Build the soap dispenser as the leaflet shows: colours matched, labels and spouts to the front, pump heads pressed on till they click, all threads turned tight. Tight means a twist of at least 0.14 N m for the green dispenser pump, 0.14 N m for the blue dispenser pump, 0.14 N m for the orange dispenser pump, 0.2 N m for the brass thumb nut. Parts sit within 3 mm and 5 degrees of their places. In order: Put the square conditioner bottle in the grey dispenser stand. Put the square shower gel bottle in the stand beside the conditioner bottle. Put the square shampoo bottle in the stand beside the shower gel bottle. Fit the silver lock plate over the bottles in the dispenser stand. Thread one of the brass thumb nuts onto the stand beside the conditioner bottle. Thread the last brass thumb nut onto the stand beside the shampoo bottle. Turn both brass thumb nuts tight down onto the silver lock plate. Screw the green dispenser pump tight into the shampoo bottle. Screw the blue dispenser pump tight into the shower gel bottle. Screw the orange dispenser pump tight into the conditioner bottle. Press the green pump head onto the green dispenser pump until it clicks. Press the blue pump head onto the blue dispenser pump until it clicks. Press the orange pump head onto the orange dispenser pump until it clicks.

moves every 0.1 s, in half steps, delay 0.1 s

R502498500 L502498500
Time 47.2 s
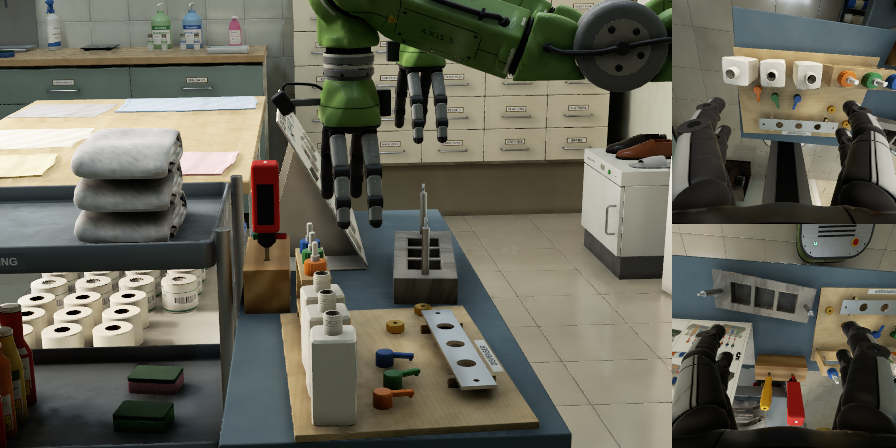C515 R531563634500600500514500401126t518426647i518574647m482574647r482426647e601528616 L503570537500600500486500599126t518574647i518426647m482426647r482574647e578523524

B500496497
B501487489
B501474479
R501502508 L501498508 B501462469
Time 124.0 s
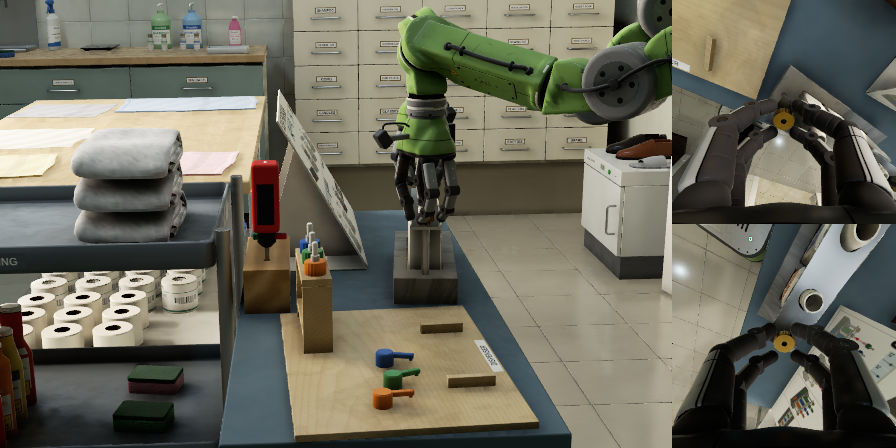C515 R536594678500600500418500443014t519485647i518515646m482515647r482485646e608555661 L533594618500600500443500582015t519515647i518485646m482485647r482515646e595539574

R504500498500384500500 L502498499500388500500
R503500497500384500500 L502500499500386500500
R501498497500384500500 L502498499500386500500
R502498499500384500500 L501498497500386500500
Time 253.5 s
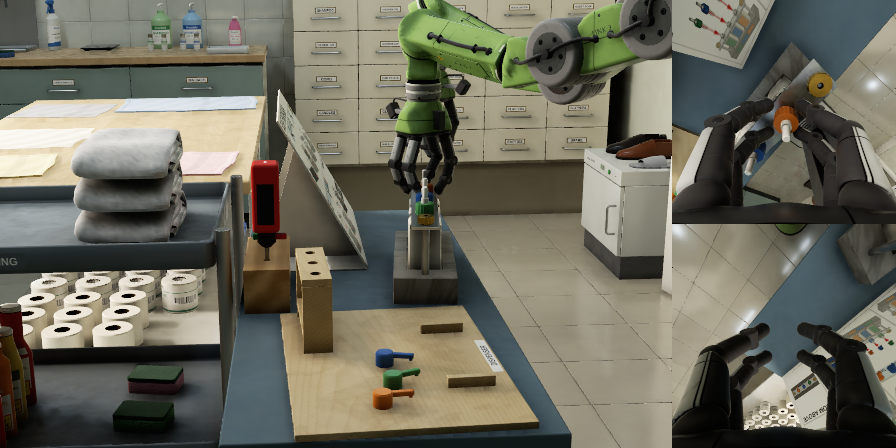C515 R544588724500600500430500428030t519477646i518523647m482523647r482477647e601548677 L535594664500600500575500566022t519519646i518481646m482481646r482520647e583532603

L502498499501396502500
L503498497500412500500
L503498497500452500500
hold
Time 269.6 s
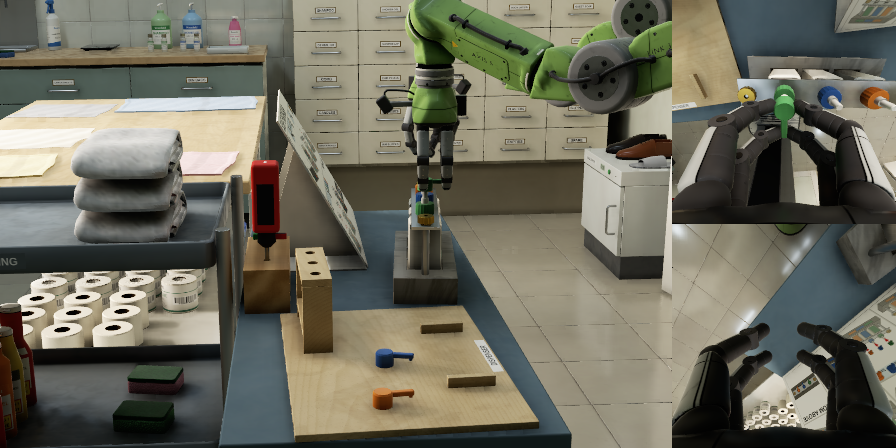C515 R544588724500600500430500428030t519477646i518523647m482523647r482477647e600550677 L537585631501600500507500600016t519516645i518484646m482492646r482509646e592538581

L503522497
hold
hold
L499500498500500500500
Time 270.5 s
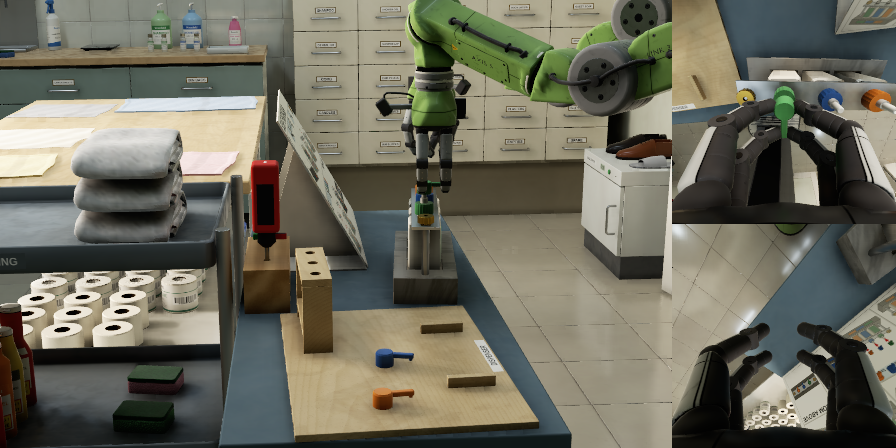C515 R544588724500600500430500428030t519477646i518523647m482523647r482477647e600550678 L537586631501600500507500600016t519516645i518484646m482492646r482509646e592539581

hold
hold
hold
hold
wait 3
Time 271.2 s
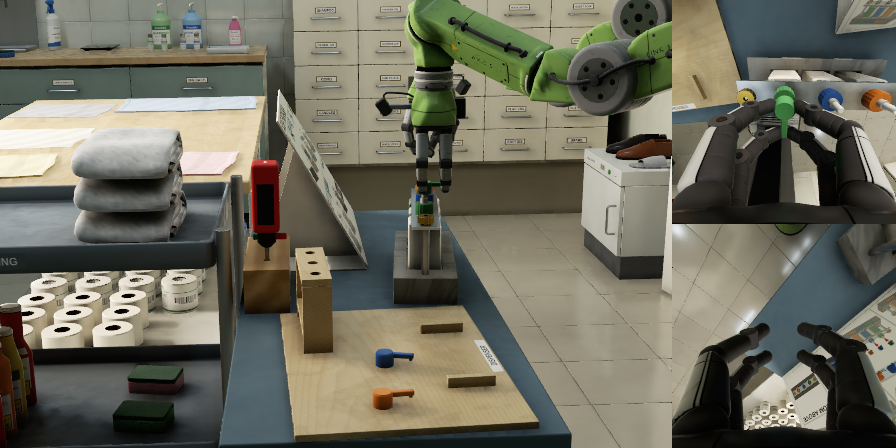C515 R544588724500600500430500428030t519477646i518523647m482523647r482477647e600550677 L537585631501600500507500600017t519516645i518484646m482492646r482510646e592539581

Lt500481491i500528486m500525486r500474486
Lt500492497i500513495m500511495r500488495
Lt500501500i500500501m500500501r500500501
Lt500501500i500499500m500499500r500501500
Lt500501500i500499500m500499500r500501500
Lt500502500i500499499m500499499r500502499
Lt500504500i500496499m500496499r500505499
Lt500508501i500492500m500485500r500514500
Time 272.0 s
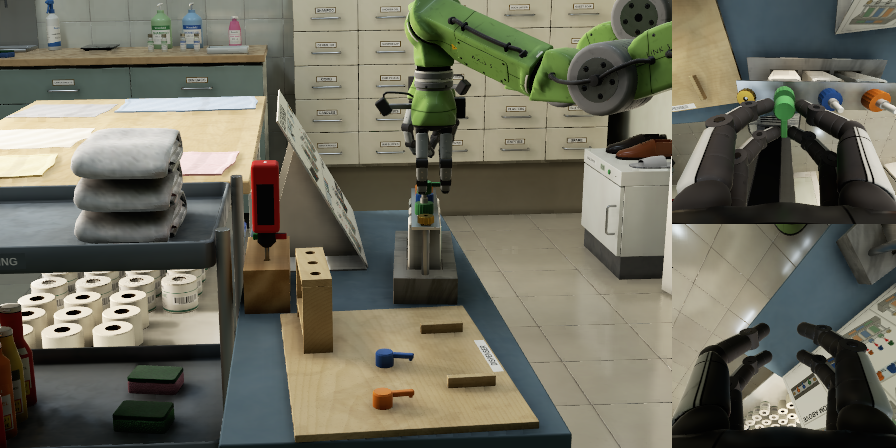C515 R544588724500600500430500428030t519477646i518523647m482523647r482477647e600550677 L537585631501600500507500600022t519519646i518481647m482489647r482512647e592539581

Li500494500m500486500r500512500
Lt500503500
Lt500499500m500497500r500503500
L504482498499500498500m500499500
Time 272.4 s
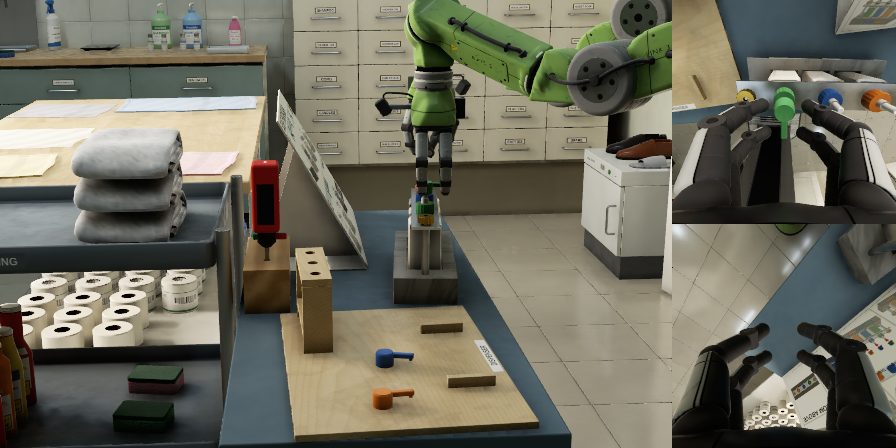C515 R544588724500600500430500428030t519477646i518523647m482523647r482477647e600550677 L537586631501600500507500600036t519526646i518475646m482476646r482524646e592539581

L505462496
L501456478
L496466454
L485496424500502500500
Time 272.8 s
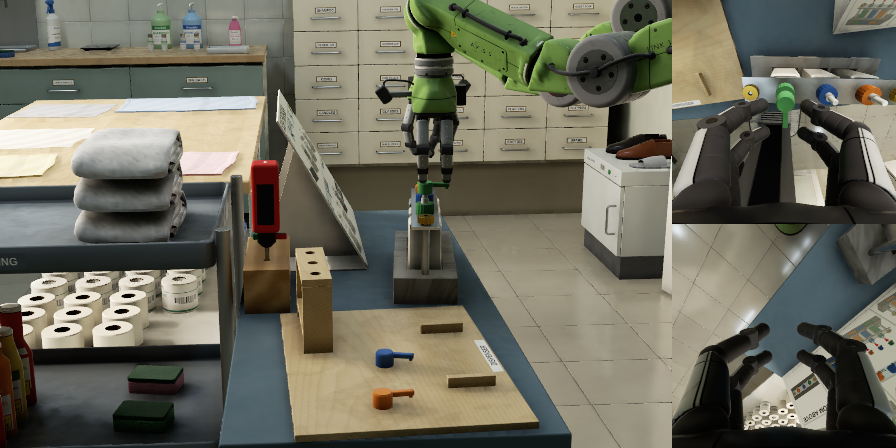C515 R544588724500600500430500428030t519477646i518523647m482523647r482477647e600550677 L537580630502600500507500600034t519525646i518475646m482475646r482525646e592536580

L478528398500504500500
L477548384500504500500
L475552385498504501500
L475554385498504501500
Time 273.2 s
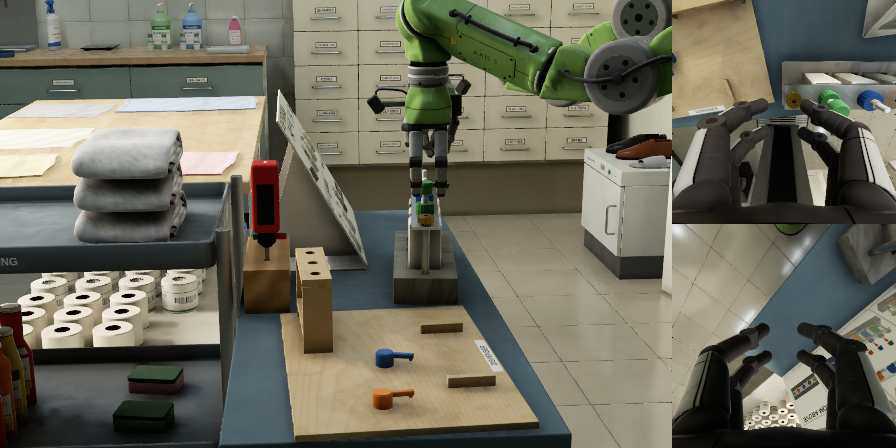C515 R544588724500600500430500428030t519477646i518523647m482523647r482477647e600550677 L533583611502600501509499600034t519525646i518475646m482475646r482525646e596538571

L475552385498504501500
L477552384
L477552386499504503500
L477554384
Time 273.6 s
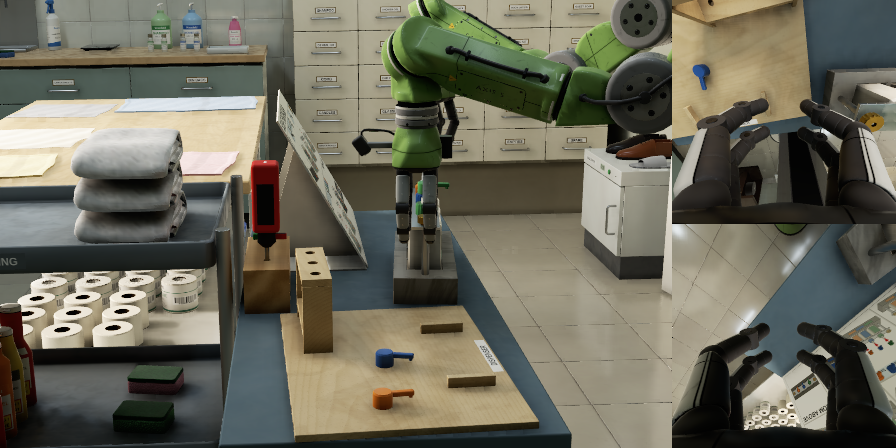C515 R544588724500600500430500428030t519477646i518523647m482523647r482477647e600550678 L527594587502600501511499599034t519525646i518475646m482475646r482525646e599542564

L474552383499504503500
L476550386
L476548393497504503500
L480538413
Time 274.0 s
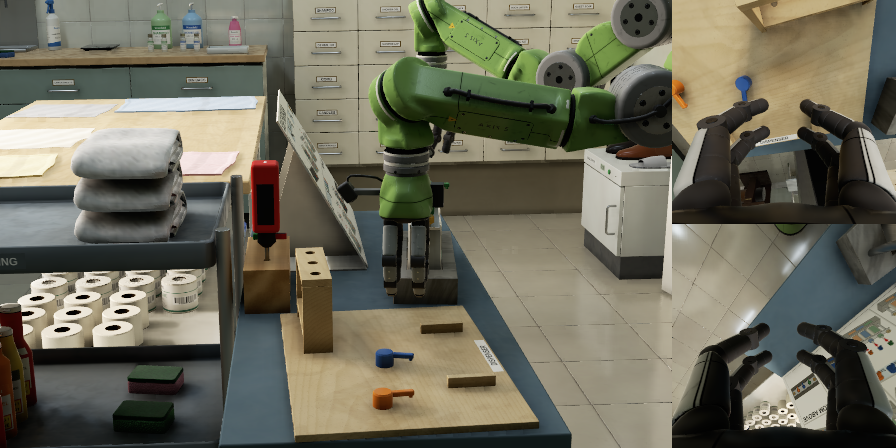C515 R544588724500600500430500428030t519477646i518523647m482523647r482477647e600550678 L522606563501600501514499599034t519525646i518475646m482475646r482525646e598546559

L486526436
L493514464
hold
hold
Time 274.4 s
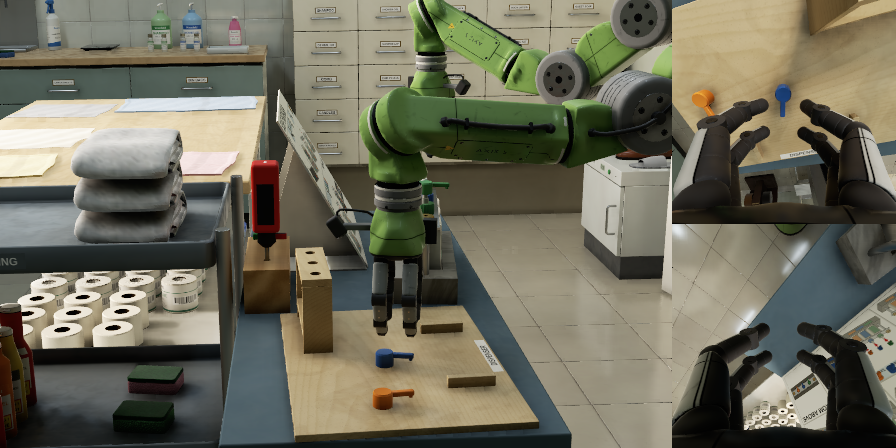C515 R544588724500600500430500428030t519477646i518523647m482523647r482477647e600550677 L518612549500600500515500599034t519525646i518475646m482475646r482525646e595547556

hold
hold
hold
hold
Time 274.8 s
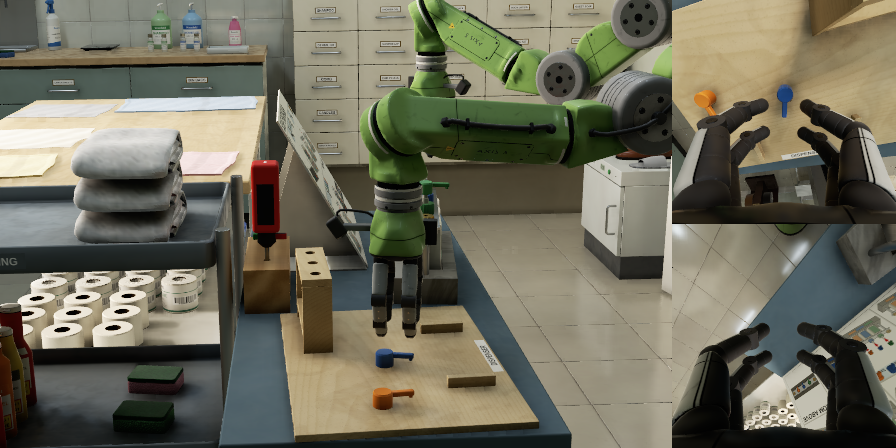C515 R544588724500600500430500428030t519477646i518523647m482523647r482477647e600550677 L518612549500600500515500599034t519525646i518475646m482475646r482525646e595547556

hold
L500524500500502500500
L500548500
L502554499
L502544499
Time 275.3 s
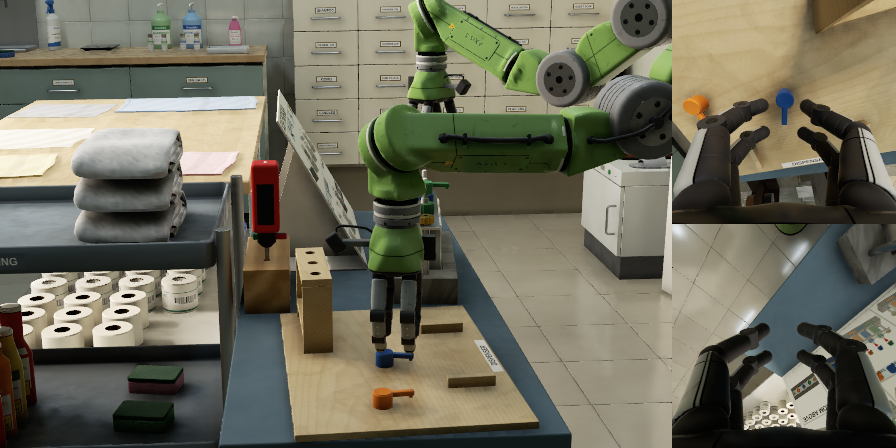C515 R544588724500600500430500428030t519477646i518523647m482523647r482477647e600550677 L518619549500600500516500599034t519525646i518475646m482475646r482525646e594548556

L502526499
L502508499
hold
hold
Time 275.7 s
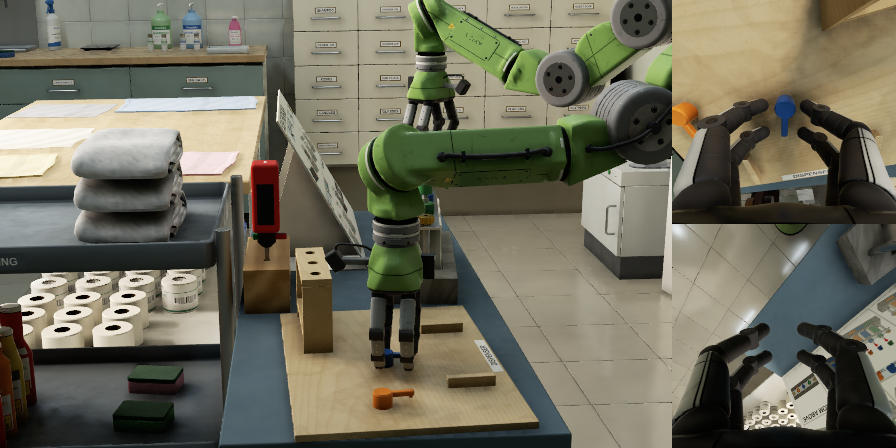C515 R544588724500600500430500428030t519477646i518523647m482523647r482477647e600550677 L518623549500600500516500599034t519525646i518475646m482475646r482525646e594550556

Lt500498500i500502500m500502500r500498500
Lt500496500i500504500m500505500r500496500
Lt500496500
Lt500496500i500504500m500504500r500496500
Lt500496500i500504500m500505500r500496500
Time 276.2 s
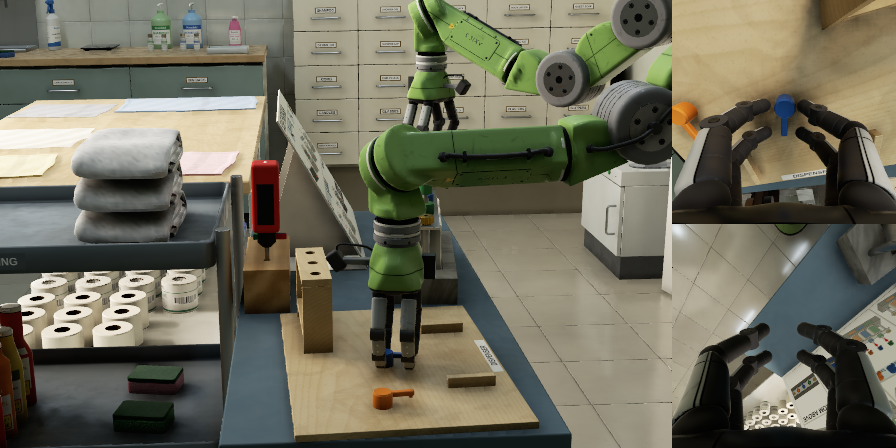C515 R544588724500600500430500428030t519477646i518523647m482523647r482477647e600550678 L518623549500600500516500599028t519521646i518478646m482479646r482522646e594550556

Lt500496500i500504500r500496500
Lt500496500i500504500m500505500r500496500
Lt500501500i500499500m500505500r500496500
Lm500505500r500496500
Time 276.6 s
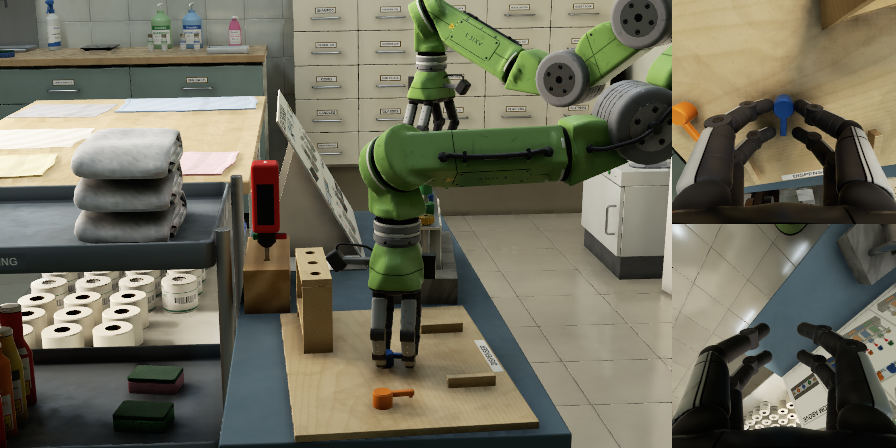C515 R544588724500600500430500428030t519477646i518523647m482523647r482477647e600550677 L518623549500600500516500599021t519518647i518481646m482484646r482518646e594550556

Lm500505500r500496500
Lm500505500r500496500
Lm500505500r500496500
Lm500505500r500496500
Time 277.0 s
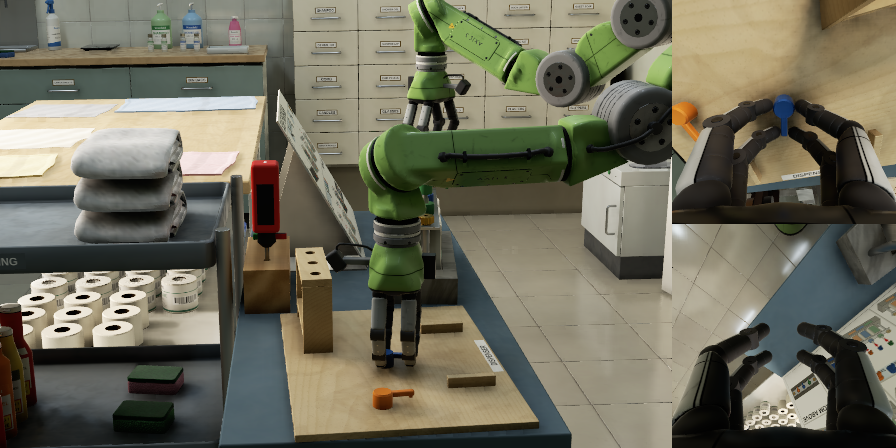C515 R544588724500600500430500428030t519477646i518523647m482523647r482477647e600550677 L518623549500600500516500599023t519519646i518480646m482489647r482513646e594550556

Lt500496499i500506499m500506498r500494498
Lt500487495i500519493m500518490r500482491
Lt500479491i500529486m500529482r500471483
L503496501t500478489i500530484m500531479r500468480
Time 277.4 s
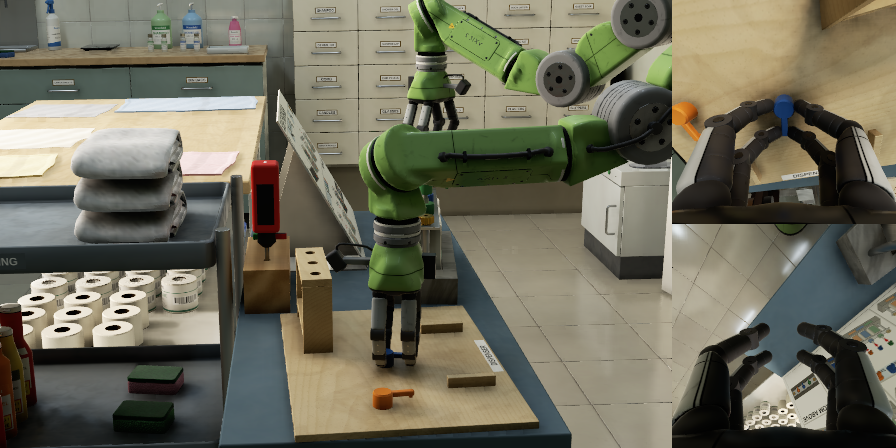C515 R544588724500600500430500428030t519477646i518523647m482523647r482477647e600550677 L518623549500600500516500599019t519517646i518482646m482492647r482511646e594550556

L508476514t500479490i500529485m500530481r500469482
L515454530
L528440560500498500500
L539438586
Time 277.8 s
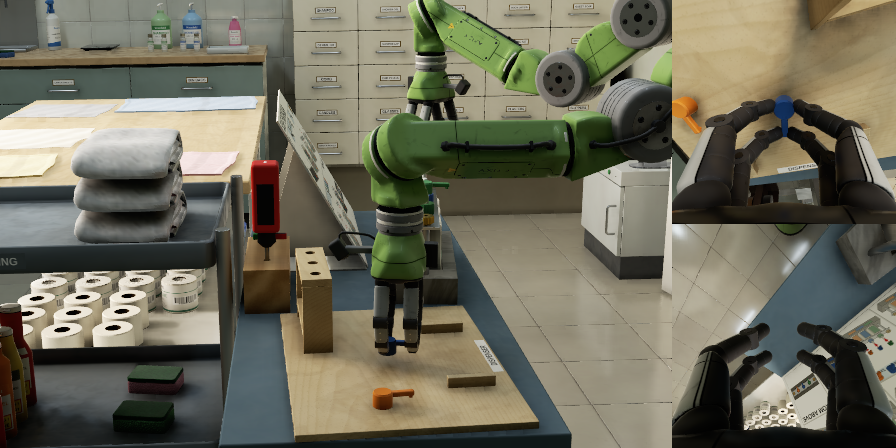C515 R543588724500600500430500428030t519477646i518523647m482523647r482477647e600550677 L519619552500600500516500599017t519516645i518483645m482493646r482510646e596549557

L544438599501498497500
L546436602501496497500
L546436602
L546438602501496497500
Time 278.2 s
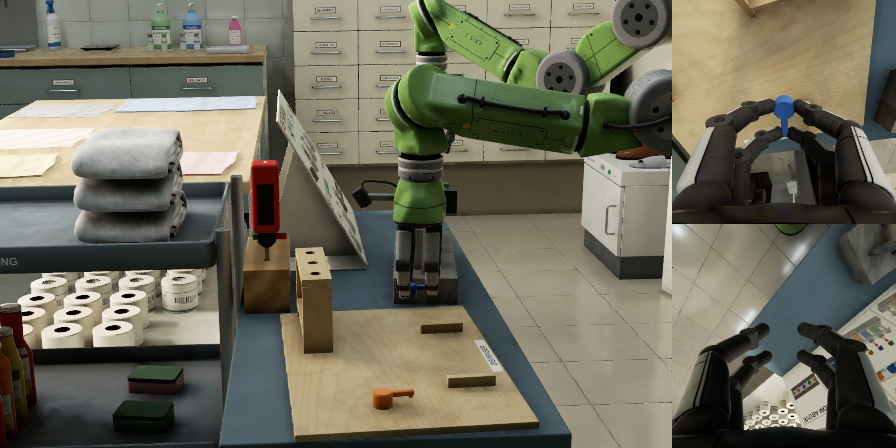C515 R544588724500600500430500428030t519477646i518523647m482523647r482477647e600550678 L528605571500600499514501599017t519516645i518483645m482493646r482510646e604547560

L546438602
L545436605503498497500
L543438606503498497500
L539440607501496497500
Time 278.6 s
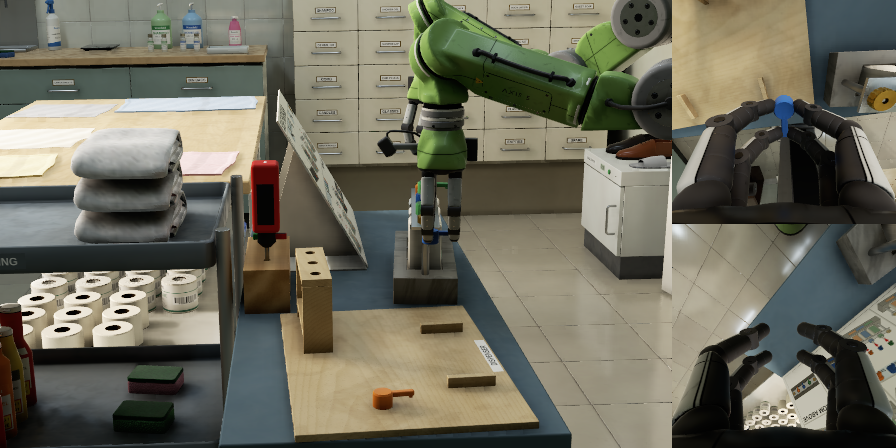C515 R544588724500600500430500428030t519477646i518523647m482523647r482477647e600550678 L537592593500600499512501599017t519516645i518483645m482493646r482510646e607543563

L534444611
L526450617502496499500
L513460618502496499500
L503468620
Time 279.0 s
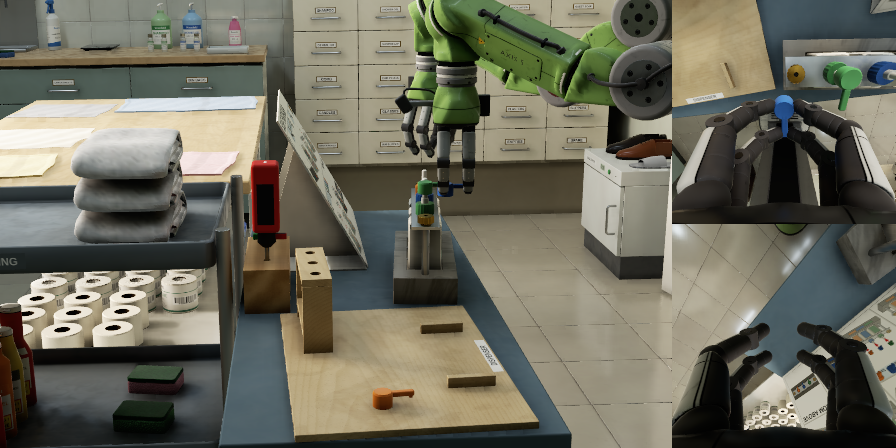C515 R544588724500600500430500428030t519477646i518523647m482523647r482477647e600550677 L544581616501600499509501600017t519516645i518483645m482493646r482510646e602538571

L493480621504498498500
L488490614504496498500
L489510581
L494522546
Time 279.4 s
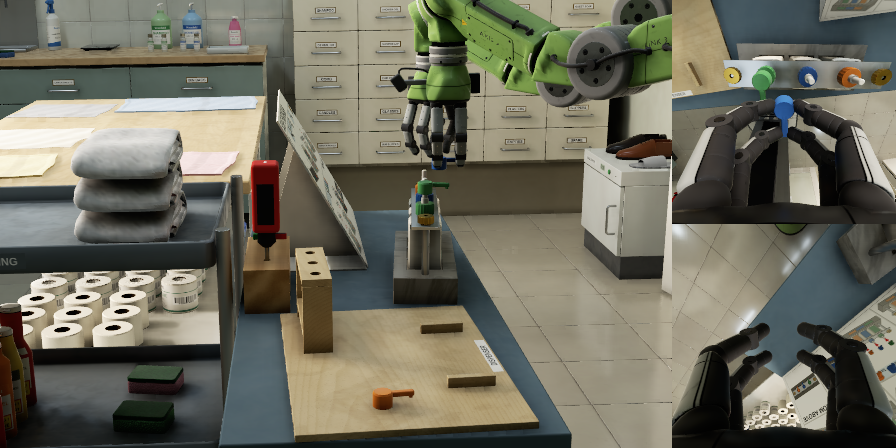C515 R544588724500600500430500428030t519477646i518523647m482523647r482477647e600550677 L543577641502600499507501600017t519516645i518483645m482493646r482510646e592534586

L500520515
hold
L503500497
hold
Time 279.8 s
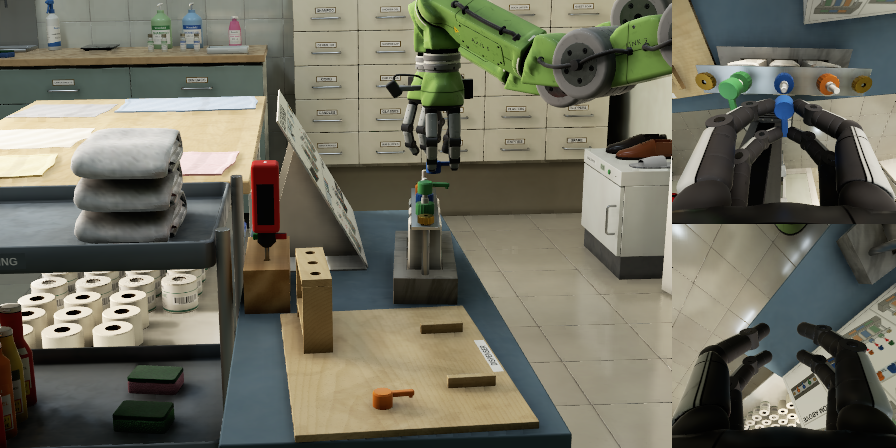C515 R544588724500600500430500428030t519477646i518523647m482523647r482477647e600550677 L542580648502600500507500600017t519516645i518483645m482493646r482510646e590535590

hold
hold
Lt499479489m500529482r500470482
hold
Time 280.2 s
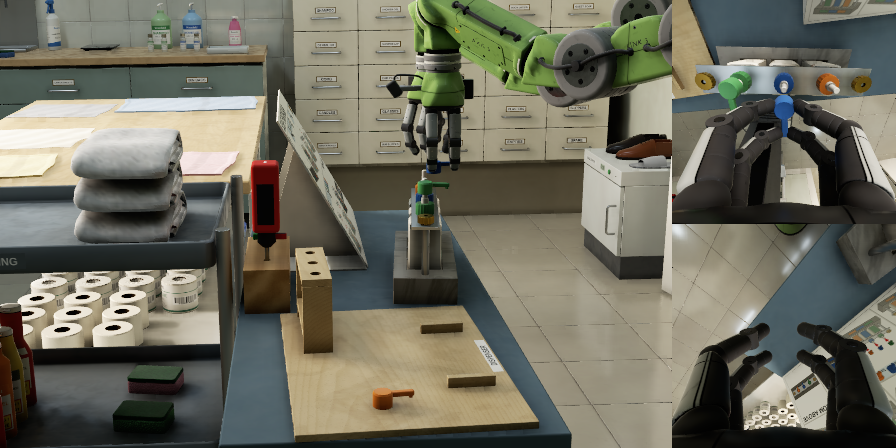C515 R544588724500600500430500428030t519477646i518523647m482523647r482477647e600550677 L542580648502600500507500600017t519516645i518483645m482493646r482510646e590535590

hold
L490502498500504500500
L480504498500506500500
L482508499500506500500
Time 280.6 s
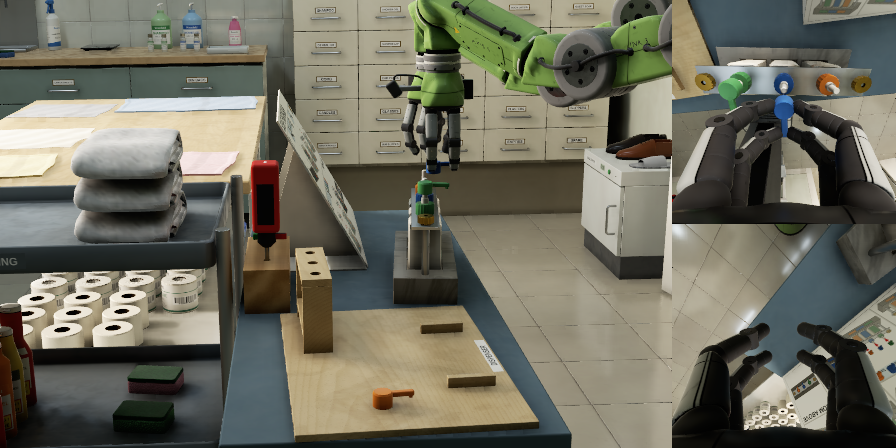C515 R544588724500600500430500428030t519477646i518523647m482523647r482477647e600550677 L541581648502600500508500600017t518516645i518483645m482493646r482510645e589535591

L490508498
L499506498
hold
hold
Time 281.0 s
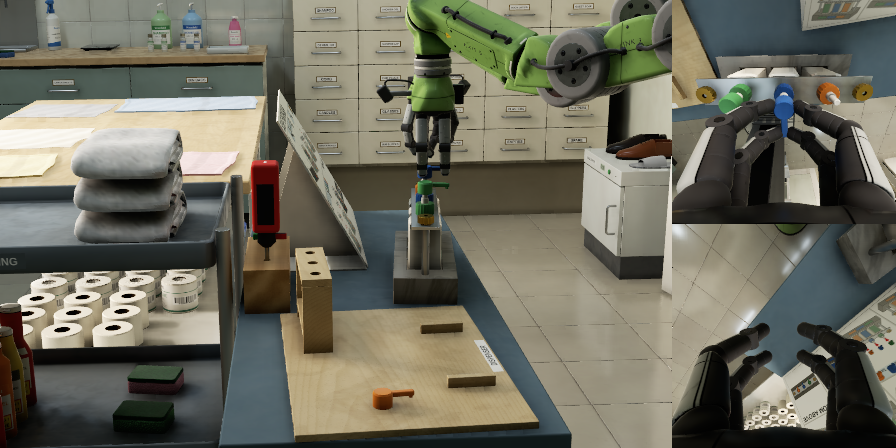C515 R543588724500600500430500428030t519477646i518523647m482523647r482477647e600550677 L538582648502600500510500599017t518516645i518483645m482493646r482510645e588535591

hold
L501502497
L501506497
L501508497
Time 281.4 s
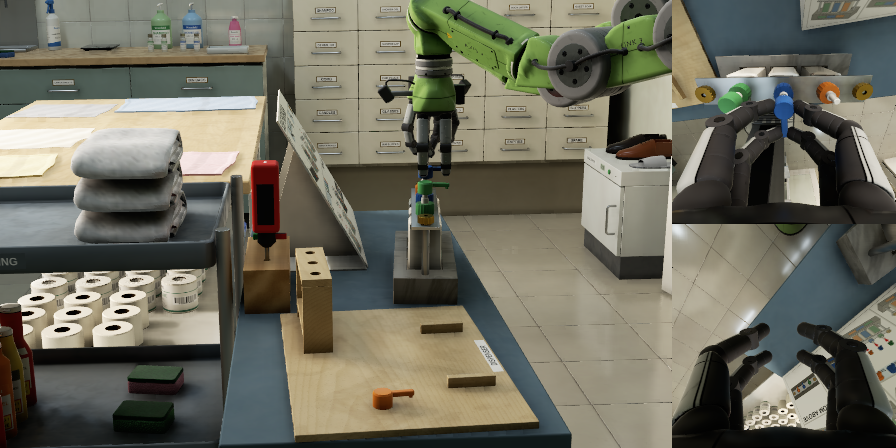C515 R544588724500600500430500428030t519477646i518523647m482523647r482477647e600550677 L539583648502600500510500599017t518516645i518483645m482493646r482510645e588535591

L501510497
L503512497
L503514497
L503516497
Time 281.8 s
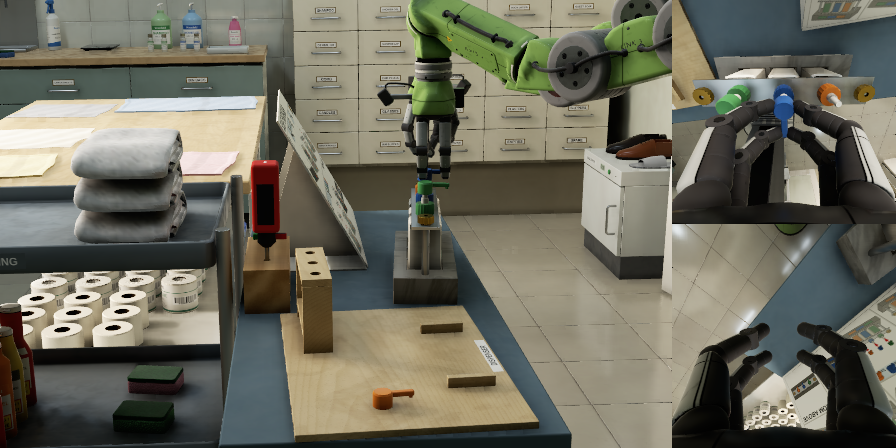C515 R544588724500600500430500428030t519477646i518523647m482523647r482477647e600550677 L538584648502600500510500599017t518516645i518483645m482493646r482510645e588536591

L501518497
L501520497
L503522497
hold
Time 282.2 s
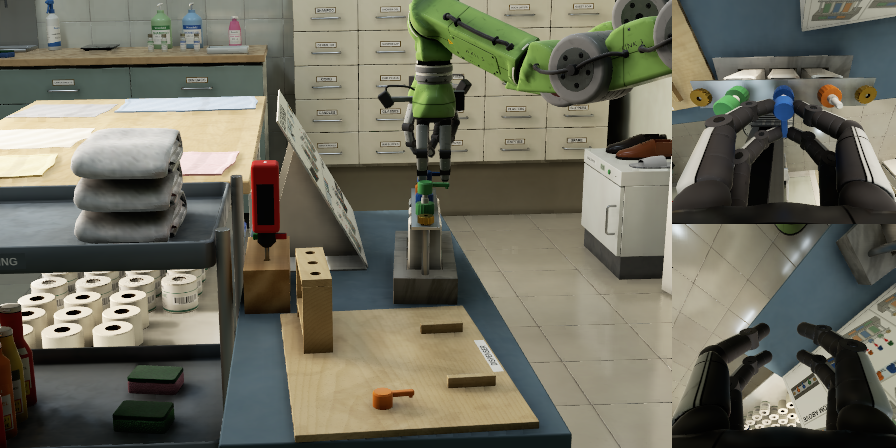C515 R544588724500600500430500428030t519477646i518523647m482523647r482477647e600550678 L538585648501600500510499599016t518516645i518483645m482493646r482510645e588537591

hold
hold
L499500498500500500500
hold
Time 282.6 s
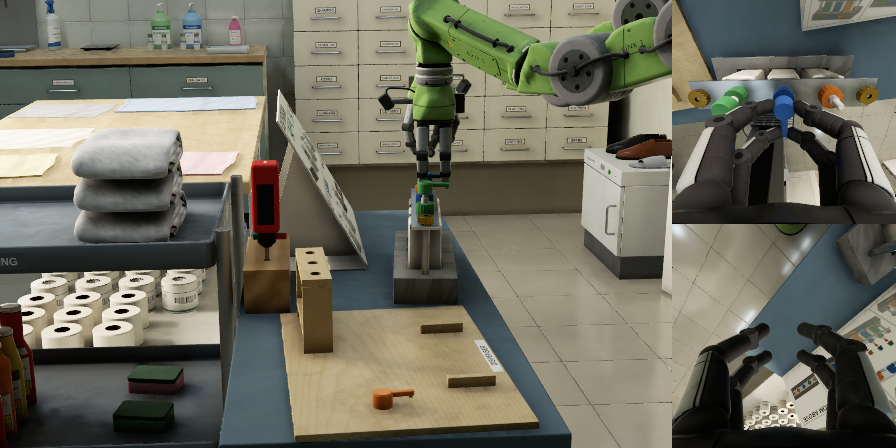C515 R544588724500600500430500428030t519477646i518523647m482523647r482477647e600550678 L538586648501600501510499599016t518516645i518483645m482493646r482510645e588537591

L502502499
hold
hold
L503498497
